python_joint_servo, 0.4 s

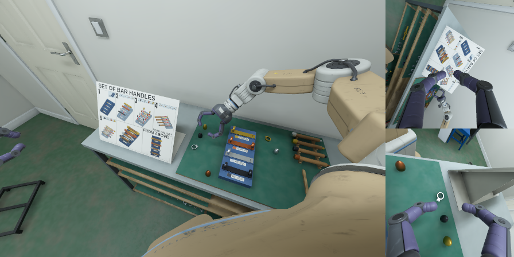R joints 83 54 -107 79 -38 38 91, 441 -260 922, 7 72 -69, 80 37 48, 44, tips 0 -31 130, 0 30 131. L joints 121 71 -108 119 -46 6 -46, 463 271 1130, 55 -50 -67, 77 0 64, 14, tips 0 16 146, 0 -15 147. Torso joints 545. Base. Head -26 49. Camera 89 -35 1411, 59 -29 -75, -44 -90 0
right.servo_j([1.453, 0.942, -1.862, 1.386, -0.659, 0.662, 1.586])
right.gripper.move(0.044)
right.move_thumb(0.000, -0.031, 0.130)
right.move_index(0.000, 0.030, 0.131)
left.servo_j([2.107, 1.240, -1.881, 2.080, -0.809, 0.111, -0.808])
left.gripper.move(0.014)
left.move_thumb(0.000, 0.016, 0.146)
left.move_index(0.000, -0.015, 0.147)
torso.move(0.545)
base.move(0.000, 0.000, 0.000)
head.move(-0.452, 0.850)

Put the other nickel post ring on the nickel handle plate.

right.servo_j([1.681, 0.591, -2.113, 1.602, -0.814, 0.112, 1.314])
left.servo_j([2.115, 1.240, -1.877, 2.080, -0.816, 0.117, -0.804])
torso.move(0.542)
